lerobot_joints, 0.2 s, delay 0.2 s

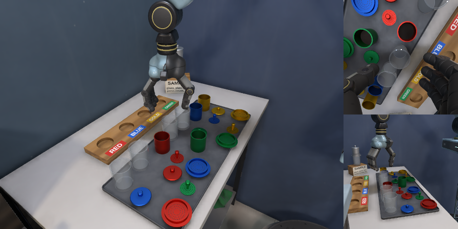R joints -12 35 10 108 -9 37 -5, 656 210 155, 0 0 -100, 84 54 0, 87, tips 0 -57 176, 30 53 178, 0 53 178, -30 53 178. Torso joints 610. Camera 217 680 530, 56 -62 -55, -75 -66 -2
{"j1.pos": -11.7, "j2.pos": 35.1, "j3.pos": 9.9, "j4.pos": 108.5, "j5.pos": -9.2, "j6.pos": 37.0, "j7.pos": -5.4, "grip.pos": 57, "thumb_x.pos": 0.0, "thumb_y.pos": -56.7, "thumb_z.pos": 175.9, "index_x.pos": 30.3, "index_y.pos": 53.1, "index_z.pos": 178.0, "middle_x.pos": 0.0, "middle_y.pos": 53.1, "middle_z.pos": 178.0, "ring_x.pos": -30.3, "ring_y.pos": 53.1, "ring_z.pos": 178.0, "t1.pos": 609.5}

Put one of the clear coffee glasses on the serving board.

{"j1.pos": -13.0, "j2.pos": 38.4, "j3.pos": 8.3, "j4.pos": 108.9, "j5.pos": -9.5, "j6.pos": 32.9, "j7.pos": -2.6, "grip.pos": 57, "thumb_x.pos": 0.0, "thumb_y.pos": -56.3, "thumb_z.pos": 176.1, "index_x.pos": 30.3, "index_y.pos": 54.0, "index_z.pos": 178.0, "middle_x.pos": 0.0, "middle_y.pos": 54.0, "middle_z.pos": 178.0, "ring_x.pos": -30.3, "ring_y.pos": 54.0, "ring_z.pos": 178.0, "t1.pos": 609.6}
